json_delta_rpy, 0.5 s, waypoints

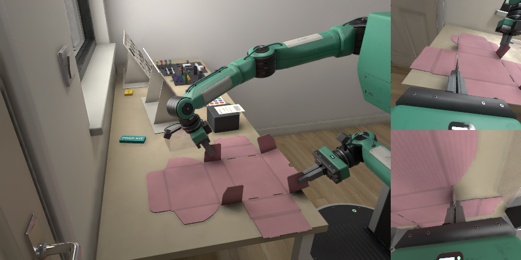R 701 -111 42, -48 1 -88, -1 -100 -1, 2. L 481 117 53, 91 -1 -41, -1 -100 1, 2. Base. Camera 930 758 625, -17 -86 -48, -98 21 -3

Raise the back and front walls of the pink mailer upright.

{"right": {"position": {"x": -10.6, "y": -1.8, "z": 10.0}, "rotation": {"roll": -0.6, "pitch": -13.9, "yaw": 0.6}, "grip": 0.00}, "left": {"position": {"x": 18.9, "y": 2.0, "z": 4.0}, "rotation": {"roll": 0.7, "pitch": 22.0, "yaw": 0.2}, "grip": 0.00}, "base": {"forward": 0.1, "left": 0.0, "turn_left": 0.0}}
